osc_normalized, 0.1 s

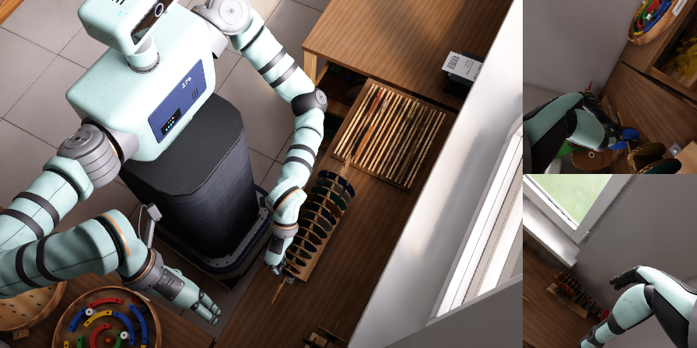R 430 -333 1279, 0 0 -100, 100 0 0, 81, tips 13 -10 103, 18 89 104, 3 90 105. L 465 -141 903, 30 -5 -95, -13 99 -10, 0, tips 13 -31 104, 14 -44 106, 5 -37 59. Base. Camera 649 -350 2091, -28 30 -91, 81 58 -7

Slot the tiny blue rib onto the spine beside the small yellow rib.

[0.000, 0.000, 0.000, 0.000, 0.000, 0.000, -1.00, 0.000, 0.000, 0.000, 0.000, 0.000, 0.000, 0.000, 0.000, 0.000, 0.000, -0.002, -0.015, 0.014, 0.002, 0.007, 1.00, 0.000, 0.000, 0.000, 0.000, 0.000, 0.000, 0.000, 0.000, 0.000, 0.000, 0.000, 0.000]
